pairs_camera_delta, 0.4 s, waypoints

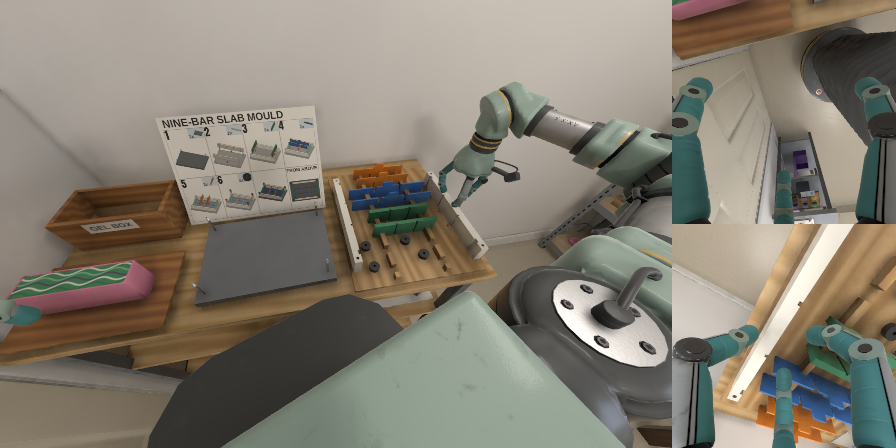R 341 -84 639, 0 64 77, -98 14 -12, 54, tips 0 -37 147, 29 17 147, -30 17 147. L -404 126 211, 0 64 77, 88 -36 30, 142, tips 0 82 147, 71 -41 147, -71 -41 147. Base. Head -28 50. Camera 541, 0 -64 -77

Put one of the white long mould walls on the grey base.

R: position x=+4 y=+9 z=+13 rotation rx=+0.3 ry=+0.2 rz=+0.0 grip=-5 thumb thumb_x=+0 thumb_y=+4 thumb_z=+0 index index_x=+0 index_y=+0 index_z=+0 middle middle_x=+1 middle_y=+0 middle_z=+0 | L: position x=+0 y=+0 z=+0 | base forward=+0 left=+0 turn_left=+0.0
